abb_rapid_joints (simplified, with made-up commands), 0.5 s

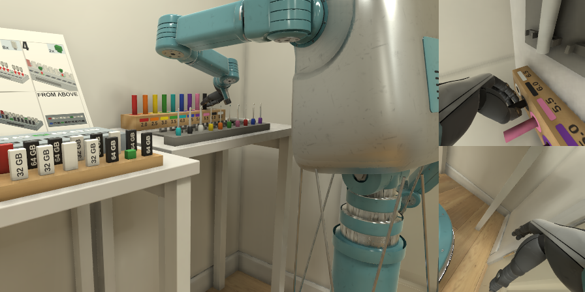R joints -31 9 0 78 -26 4 35, 151 -290 422, 1 0 -100, 100 1 1, 96, tips 15 -12 123, 21 106 124, 4 106 125. L joints 98 26 -104 101 12 -53 20, 660 56 872, 80 31 -52, -35 94 1, 11, tips 15 -34 124, 24 -60 125, 7 -60 125. Torso joints 199. Base. Camera -417 802 962, 78 -59 -19, -60 -80 2
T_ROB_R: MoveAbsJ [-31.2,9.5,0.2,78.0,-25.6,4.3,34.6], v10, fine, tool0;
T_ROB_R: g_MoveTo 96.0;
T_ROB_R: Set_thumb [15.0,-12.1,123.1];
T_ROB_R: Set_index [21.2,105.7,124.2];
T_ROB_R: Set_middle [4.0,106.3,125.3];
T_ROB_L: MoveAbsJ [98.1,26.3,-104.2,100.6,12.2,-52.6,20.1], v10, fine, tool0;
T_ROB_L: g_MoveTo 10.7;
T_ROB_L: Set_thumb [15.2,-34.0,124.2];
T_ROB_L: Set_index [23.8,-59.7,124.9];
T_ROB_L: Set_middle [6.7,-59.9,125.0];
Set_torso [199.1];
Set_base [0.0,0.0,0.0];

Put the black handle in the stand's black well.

T_ROB_R: Set_thumb [15.0,-12.0,123.1];
T_ROB_R: Set_index [21.2,105.6,124.3];
T_ROB_L: MoveAbsJ [98.0,26.3,-104.2,100.5,12.1,-52.5,20.1], v10, fine, tool0;
T_ROB_L: g_MoveTo 15.2;
T_ROB_L: Set_thumb [15.0,-31.1,124.6];
T_ROB_L: Set_index [23.8,-62.4,125.1];
T_ROB_L: Set_middle [6.8,-62.7,125.3];
Set_base [0.0,0.1,0.0];
